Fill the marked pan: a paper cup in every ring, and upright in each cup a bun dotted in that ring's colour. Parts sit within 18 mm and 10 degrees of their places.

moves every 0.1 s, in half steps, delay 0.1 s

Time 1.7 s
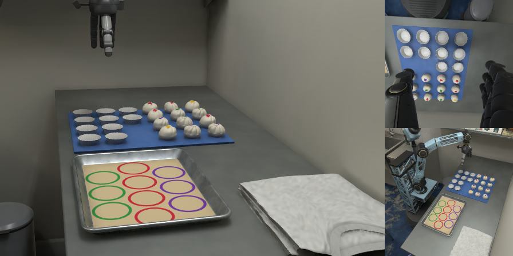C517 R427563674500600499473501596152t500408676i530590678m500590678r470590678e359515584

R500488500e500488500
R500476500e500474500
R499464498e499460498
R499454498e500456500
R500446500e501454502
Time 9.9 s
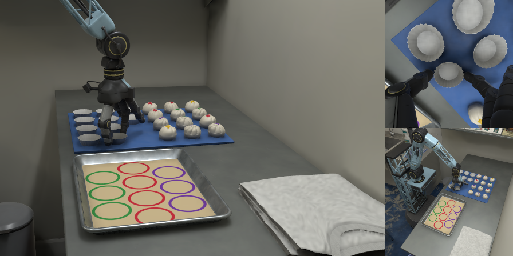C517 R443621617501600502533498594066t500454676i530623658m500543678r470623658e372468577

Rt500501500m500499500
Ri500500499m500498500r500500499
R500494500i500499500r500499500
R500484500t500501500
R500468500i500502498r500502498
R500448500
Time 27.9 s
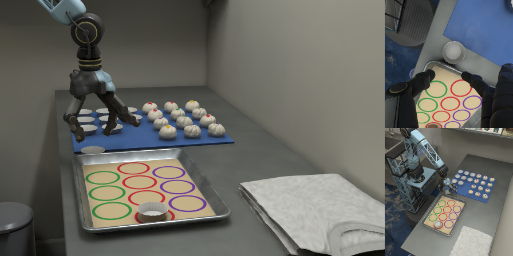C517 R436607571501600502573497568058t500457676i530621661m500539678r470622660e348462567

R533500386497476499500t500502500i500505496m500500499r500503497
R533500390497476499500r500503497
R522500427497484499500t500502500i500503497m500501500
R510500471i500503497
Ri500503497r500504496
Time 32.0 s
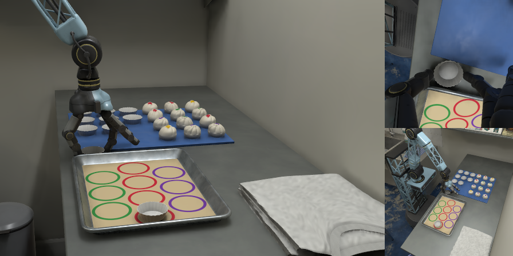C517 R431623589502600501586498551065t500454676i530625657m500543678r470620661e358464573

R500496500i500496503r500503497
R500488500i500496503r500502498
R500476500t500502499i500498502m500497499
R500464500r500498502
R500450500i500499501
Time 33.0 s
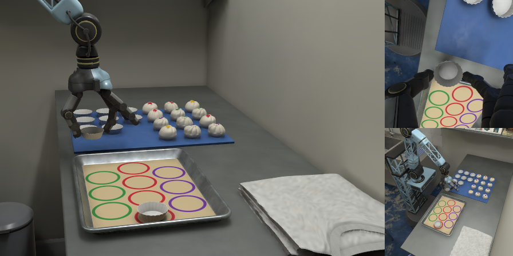C517 R431607589502600501586498551064t500454676i530619661m500542678r470620660e344462569

R500500500
hold
hold
R506500484500498500500
R511500463500494500500t500502500
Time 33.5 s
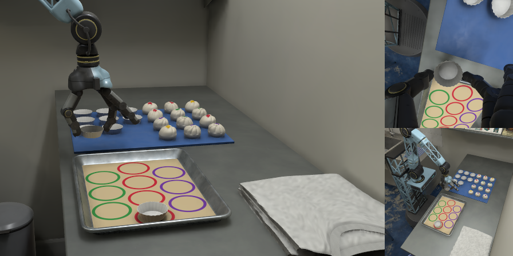C517 R431607588502600501586498551064t500454676i530619661m500542678r470619662e344462569

R521500430500488500500
R528500406500484500500
R533500390500480500500
R536500387499476498500t500501500
R535500385497474499500
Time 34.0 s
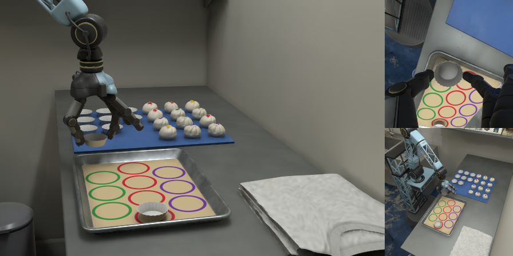C517 R438607566501600502577497563064t500455676i530619661m500542678r470619662e349462567

R535500385497472499500
R535500385497470499500
R535500385497468499500
R535500385497470499500
R534500388497472499500
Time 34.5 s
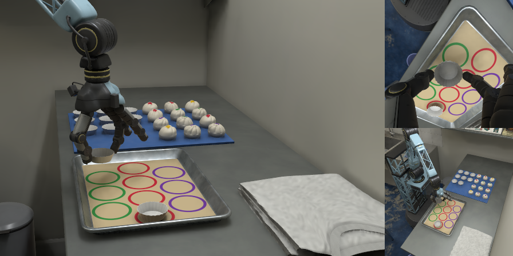C517 R448607534501600503556497583064t500455676i530619661m500542678r470619662e361465563

R534500388497476499500
R534502388498478501500
R530512398498482501500
R527526413497486499500
R518542438
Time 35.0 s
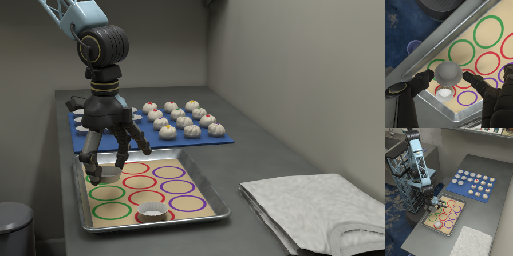C517 R455610511500600503542498591063t500455676i530619661m500542678r470619662e375469555

R514554460
R506554481
R502544495e534516501
R498530501m500498500e523510506
R501522502e515508504
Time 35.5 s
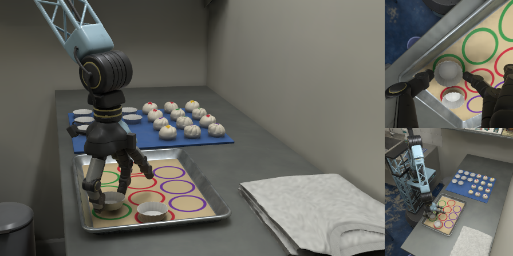C517 R457621505501600502542498591063t500455676i530619661m500542678r470619662e385474552

Re506504499
hold
hold
hold
hold
Rm500499500
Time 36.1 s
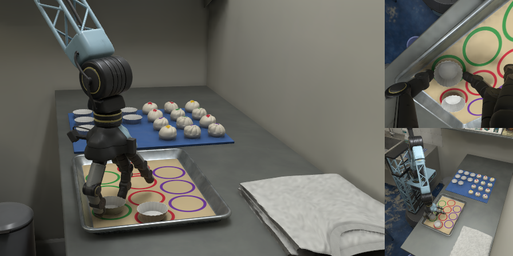C517 R457623505501600502542498591065t500454676i530619661m500542678r470619662e386474552

Rt500499500m500501500
hold
Rm500501500
Rt500498500m500501500
R500496500t500499500
R500480500t500496500m500503500
R499460503t500494500i500502498m500507500r500502498
R496434520i500503497r500504497
R492420544t500497500i500504497r500504496
R489434577501498502500i500504497r500503497
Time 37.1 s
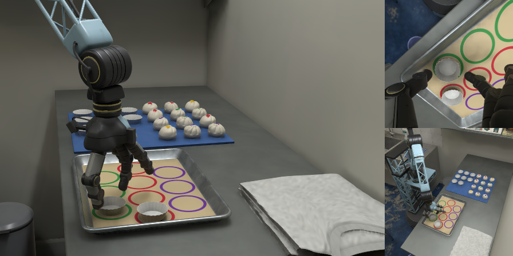C517 R457613508501600502542498591077t500448676i530621659m500549678r470622659e377470555

R485462601r500501499
R485488614503498501500r500503497
R484496617r500503497
R484500617500498500500r500505496
R484500617r500503497
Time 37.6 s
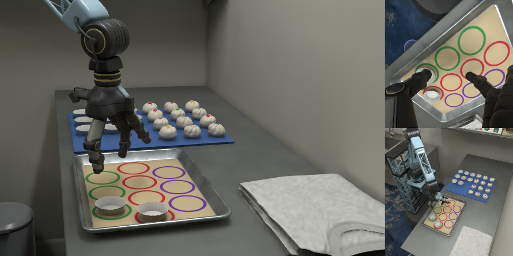C517 R453606533501600502541498591078t500448676i530624657m500549678r470620661e364465563

R484500617503498501500
R483500615503496501500r500505496
R484500617r500503497
R485500619
R484500617502498499500r500505496
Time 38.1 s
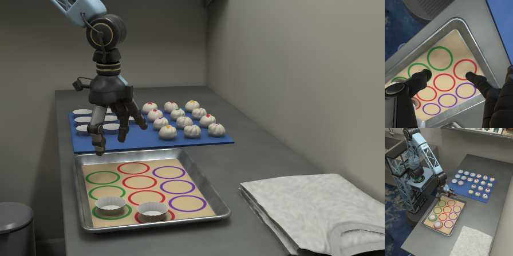C517 R448606563501600501539499592078t500448676i530624657m500549678r470620661e357464568

R484500617503496501500r500505496
R482498618503496501500
R484500617r500503497
R483500615502498499500
R484500617503496501500
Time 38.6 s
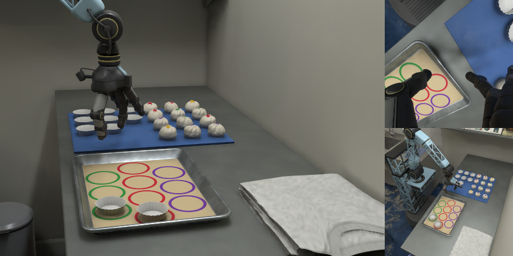C517 R444606592501600501537498593078t500448676i530624657m500549678r470624658e355464573

R484500617
R484500617
R482500618502498499500
R483502615
R484504608
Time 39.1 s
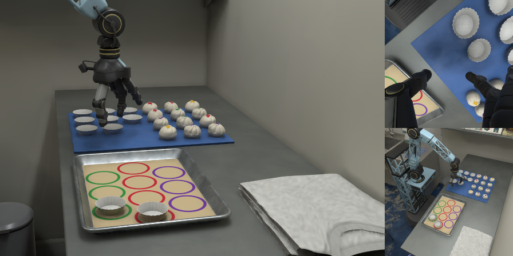C517 R439606625501600501535498594078t500448676i530624657m500549678r470625657e359465580

R485508596503498501500
R490510571
R495512545
R498508519
hold
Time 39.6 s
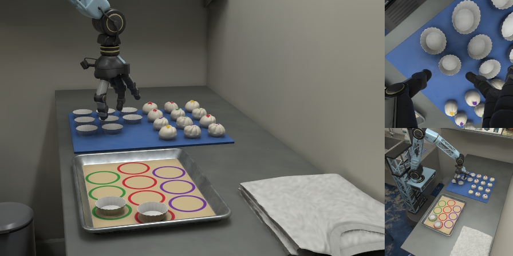C517 R437608641501600502534498594078t500448676i530624657m500549678r470625657e363467586

hold
hold
hold
R502512499
R502526499
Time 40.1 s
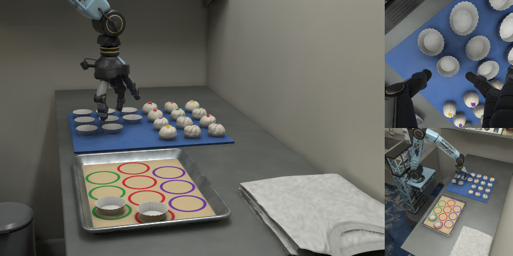C517 R437608641501600503534497594078t500448676i530624657m500549678r470625657e363467586

R502540499e519508522
R502544499t500502500m500498500
R500542500i500499501r500499501
R502536499i500497502r500497503
R499524498t500501500i500500499r500501500
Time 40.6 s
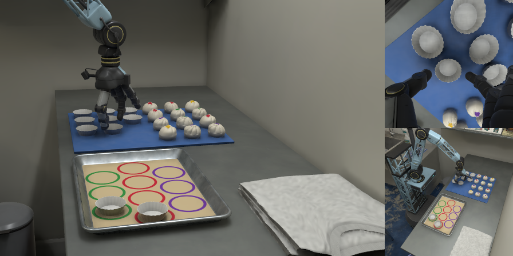C517 R437618641500600502534498594075t500449676i530624658m500548678r470624657e369469590

R499516498t500501500i500499500m500498500r500499501
R500506500i500503498m500499500r500501499
Rt500501500i500502499
Rr500502498
Rt500503500m500496500
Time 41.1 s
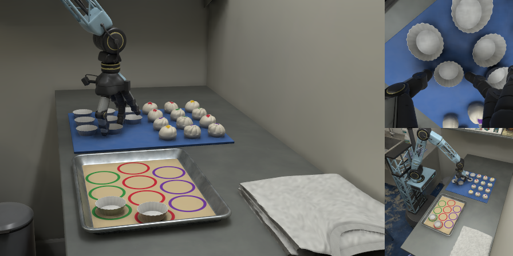C517 R437621641501600503534497594073t500450676i530625657m500547678r470623659e370470591

Rt500505500m500495500
Rt500505500m500495500
Rt500505500m500495500
Rt500505500m500495500
Rt500501500i500499501m500498500r500502498
R500494500i500497503r500501499
R500486500
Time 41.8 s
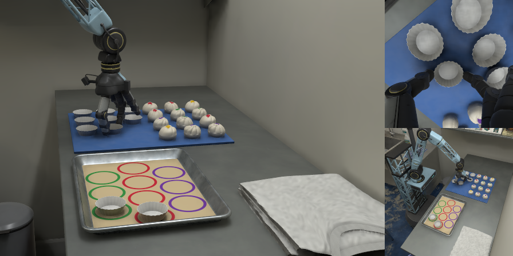C517 R437621641501600503534497594064t500455676i530624658m500542678r470621660e370470591

R500468500r500501499
R499448498r500501499
R499440498t500502500m500498500r500501499
R499446498
R500464500
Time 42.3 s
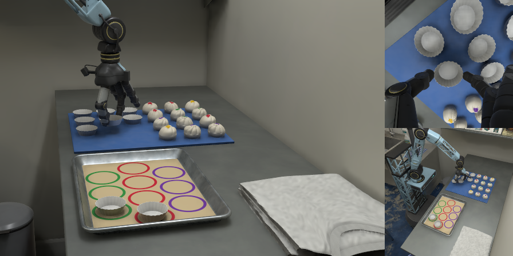C517 R437611641501600503534497594064t500455676i530622660m500542678r470619662e363467587

R500482500m500497499
hold
R500500500
Rm500498500
R501500497
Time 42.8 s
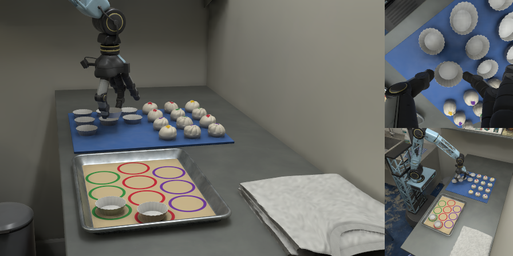C517 R437607641501600503534497594062t500455676i530622660m500541678r470619662e362466586

R508500485
R516500465
R531498436
R544498412
R552500397
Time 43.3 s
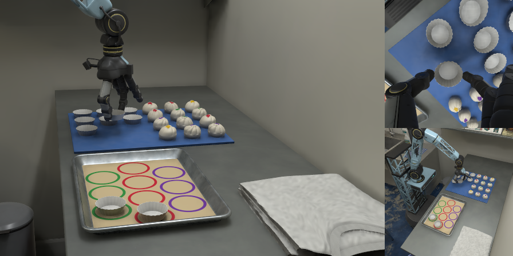C517 R443607629501600503534497594062t500455676i530622660m500541678r470619662e363466583

R554500391
R554500391497500499500
R554500391
R554500391
R553500390
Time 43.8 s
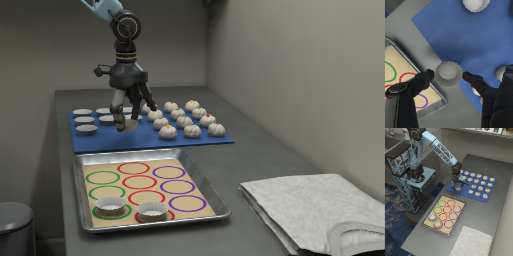C517 R456607602500600503533497594062t500455676i530622660m500541678r470619662e367467577

R553500390
R554500391
R554500391
R554498391
R552500392
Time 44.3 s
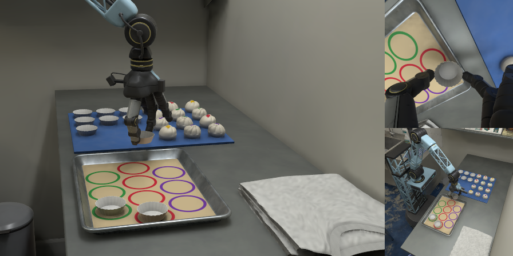C517 R470607575500600503534497594062t500455676i530622660m500541678r470619662e376469571

R552500392
R554500391
R554500391
R552500392e548524475
R554500391
